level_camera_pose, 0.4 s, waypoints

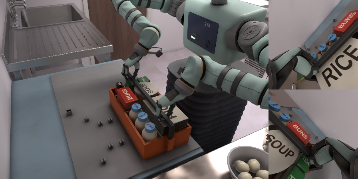R -11 498 779, 1 100 0, -90 0 -43, 10, tips 12 27 104, 18 49 105, 3 50 105. L 107 496 525, 1 100 0, 91 -1 42, 10, tips 13 -26 104, 17 -49 105, 4 -49 105. Base. Camera 649, 0 59 81, 100 0 0
R497624445501600500410500457010t500500500i500500500m500500500 L527624381501600500591499542010t500500500i500500500m500500500 B500500500

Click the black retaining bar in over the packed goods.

R497626445501600500410501457000t502527488i499486495m500494498 L527625381501600500591499542000t502475489i499514494m500511495
